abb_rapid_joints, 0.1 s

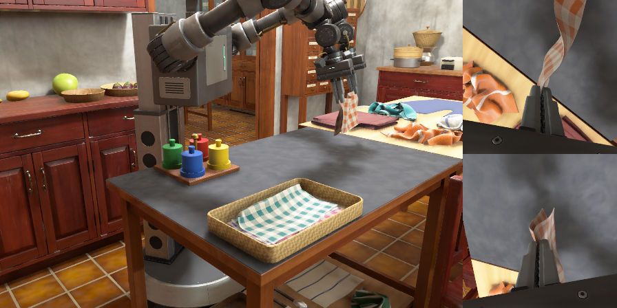R joints 121 3 -118 90 -64 17 -84, 584 -53 194, 25 -1 -97, -96 16 -25, 2. L joints 118 13 -115 88 -68 13 67, 620 127 198, 27 -1 -96, -95 13 -27, 2. Torso joints 643. Base. Camera 670 -1391 418, -31 90 -30, 95 33 -1
T_ROB_R: MoveAbsJ [121.2,2.9,-117.6,90.1,-64.1,16.7,-83.8], vmax, fine, tool0;
T_ROB_R: g_MoveTo 2.2;
T_ROB_L: MoveAbsJ [118.0,13.4,-115.0,88.3,-67.6,13.0,67.3], vmax, fine, tool0;
T_ROB_L: g_MoveTo 2.1;
Set_torso [643.4];
Set_base [0.0,0.0,0.0];

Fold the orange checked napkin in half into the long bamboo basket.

T_ROB_R: MoveAbsJ [121.5,5.0,-119.8,88.3,-62.1,15.3,-91.7], vmax, fine, tool0;
T_ROB_R: g_MoveTo 4.5;
T_ROB_L: MoveAbsJ [117.7,11.0,-114.4,86.4,-68.1,10.9,71.8], vmax, fine, tool0;
T_ROB_L: g_MoveTo 3.8;
